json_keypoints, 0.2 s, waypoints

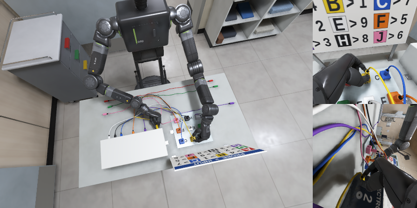R 558 -44 42, 84 0 -54, 0 100 0, 3, tips 15 32 125, 16 55 126, 7 45 63, -10 43 56, -22 42 51. L 689 175 67, 9 -54 -84, -98 -17 0, 1, tips 15 -36 124, 16 -60 125, 6 -45 62, -11 -43 56, -22 -42 51. Base. Camera 770 -48 1003, -36 3 -93, 19 98 -5
{"right": {"points": [457.6, -43.5, 107.7, 558.3, -55.3, 42.4, 558.3, -32.1, 42.5], "thumb": [15.3, 32.0, 125.0], "index": [16.0, 55.3, 126.3], "middle": [6.5, 45.0, 62.6], "ring": [-10.0, 42.8, 56.1], "little": [-21.9, 41.7, 50.5]}, "left": {"points": [677.9, 239.8, 167.3, 678.8, 173.3, 66.8, 699.8, 177.0, 66.8], "thumb": [15.1, -36.1, 124.3], "index": [15.8, -60.2, 125.3], "middle": [6.3, -44.8, 62.4], "ring": [-10.5, -42.8, 55.9], "little": [-22.1, -41.7, 50.6]}, "base": [0.0, 0.0, 0.000]}

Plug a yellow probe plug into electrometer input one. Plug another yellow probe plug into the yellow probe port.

{"right": {"points": [460.9, -44.0, 108.0, 561.7, -54.5, 43.0, 561.8, -34.5, 43.0], "thumb": [16.3, 52.0, 119.0], "index": [19.0, 36.3, 119.3], "middle": [6.4, 45.3, 63.4], "ring": [-10.5, 42.4, 56.7], "little": [-21.6, 41.7, 50.4]}, "left": {"points": [678.5, 240.0, 164.4, 679.3, 173.7, 63.8, 699.3, 177.2, 63.8], "thumb": [16.1, -50.1, 119.3], "index": [17.8, -47.2, 121.3], "ring": [-10.7, -43.0, 55.8], "little": [-21.7, -41.7, 50.5]}, "base": [0.2, 0.0, 0.000]}
